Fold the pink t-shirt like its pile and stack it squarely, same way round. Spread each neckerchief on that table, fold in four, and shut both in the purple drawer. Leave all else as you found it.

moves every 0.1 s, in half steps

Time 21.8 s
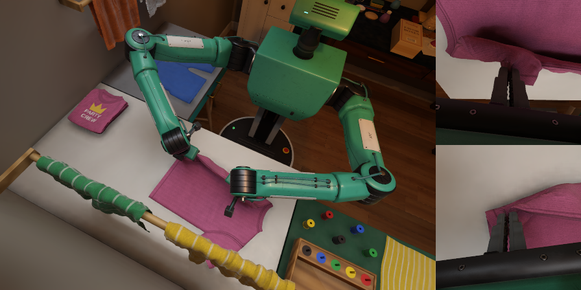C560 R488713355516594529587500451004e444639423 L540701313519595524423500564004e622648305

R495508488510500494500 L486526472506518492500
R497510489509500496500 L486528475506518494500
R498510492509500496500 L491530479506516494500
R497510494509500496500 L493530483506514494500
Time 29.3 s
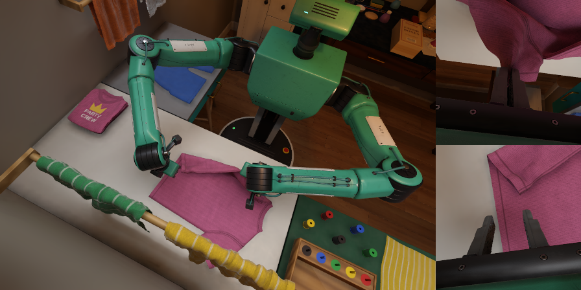C560 R472705334515596526587500451040e449637412 L554696328522588542412499547004e634639304

L502498501
hold
hold
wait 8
L497502494498502499500
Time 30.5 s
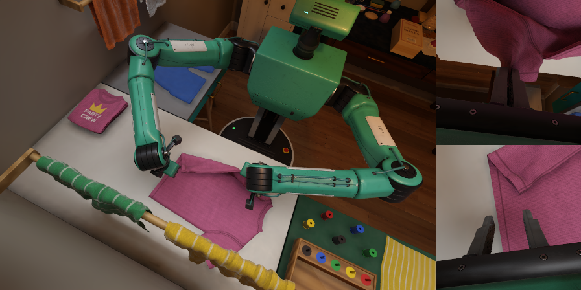C560 R472705334515596526587500451040e449637412 L554696328522588542412500548004e634639304

L490506485501504498500
L484510478501508498500
L482514474501512498500e463510505
L479518471501514498500
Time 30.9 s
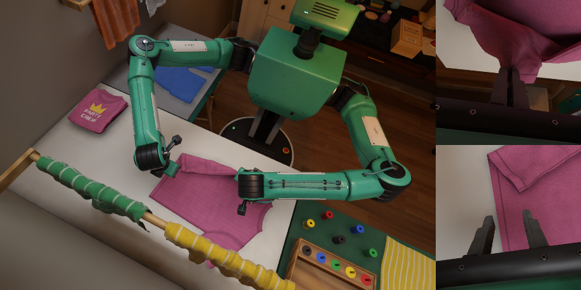C560 R472705334515596526587500451040e449637412 L550698322527587541416501554004e629641305

L476520469503514499500
L478522468503516499500
L480524469501518498500
L483520473501516498500
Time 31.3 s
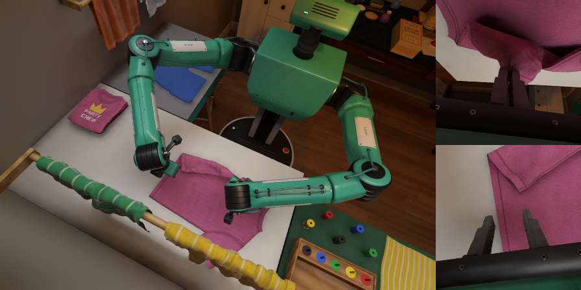C560 R472705334515596526587500451040e449637412 L545704315533586539423501564004e619645306

L485516481501512498500
L494508490500508500500
hold
hold
